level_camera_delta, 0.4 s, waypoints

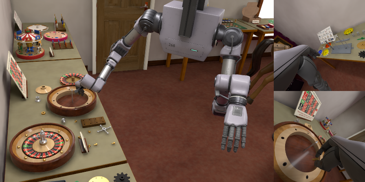R -296 949 1539, 7 95 31, -63 -20 75, 1, tips 15 34 124, 21 57 126, 5 45 64, -12 42 57, -28 40 52. L 400 640 775, 6 98 -19, 38 16 91, 96, tips 15 12 123, 26 -105 124, 5 -106 125, -16 -106 122, -40 -102 103. Base. Camera 1078, 4 50 86, 100 -9 0

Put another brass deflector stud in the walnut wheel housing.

R486505599527490479499t503512497i499489496m500500499r500501499l500500500 L500500500500500500500 B500500500
